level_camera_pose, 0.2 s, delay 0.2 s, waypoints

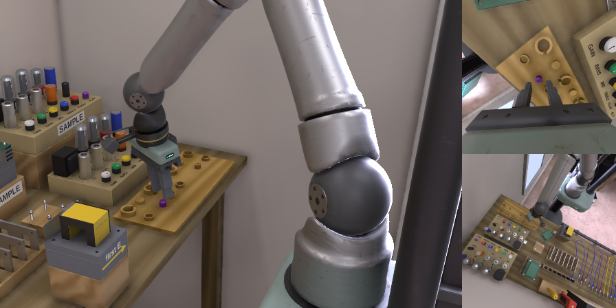R -124 611 1060, 12 99 10, -63 -1 78, 30. Camera 660, 1 44 90, 100 -3 0
R469653515512599510437499578030

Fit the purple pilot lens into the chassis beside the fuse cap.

R469653515512599510438500578030
